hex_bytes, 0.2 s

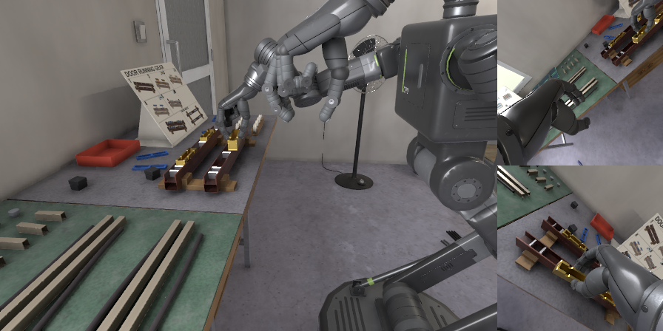R -47 236 797, 0 100 0, -100 0 9, 19, tips 16 30 125, 24 63 125, 7 64 125, -10 43 56, -22 42 51. L 75 91 401, 0 100 1, 95 0 -32, 33, tips 15 -23 124, 24 -71 125, 6 -71 125, -10 -40 66, -22 -39 60. Base. Camera 1196, -1 38 92, 100 3 0

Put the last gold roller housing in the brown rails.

9508DD81E8057FF887F53800800800800800800800800800800800800800800800800800800800800800A63800800800800800800800800800800800800800800800800800800
